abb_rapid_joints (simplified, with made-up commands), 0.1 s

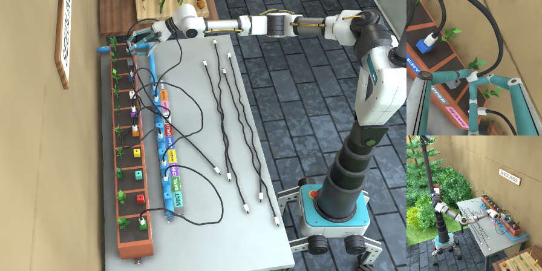R joints 59 39 -45 63 53 -36 66, 925 -405 982, 86 14 -48, 37 -83 41, 10, tips 0 -13 198, -7 7 193, -12 4 198. Torso joints 360. Base. Camera 617 1095 2294, 0 -62 -78, -100 0 0
MoveAbsJ [58.6,38.8,-44.7,63.5,52.5,-35.9,66.5], v10, fine, tool0;
g_MoveTo 10.4;
Set_thumb [0.0,-12.5,197.6];
Set_index [-7.0,7.1,193.3];
Set_middle [-11.6,4.2,197.9];
Set_torso [360.4];
Set_base [0.0,0.0,0.0];

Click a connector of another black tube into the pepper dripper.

MoveAbsJ [58.5,38.5,-44.6,63.1,52.0,-35.5,66.9], v20, fine, tool0;
g_MoveTo 44.8;
Set_thumb [0.0,20.6,182.5];
Set_index [-27.7,-16.1,176.7];
Set_middle [29.4,-16.7,174.9];
Set_base [0.1,-0.1,0.0];
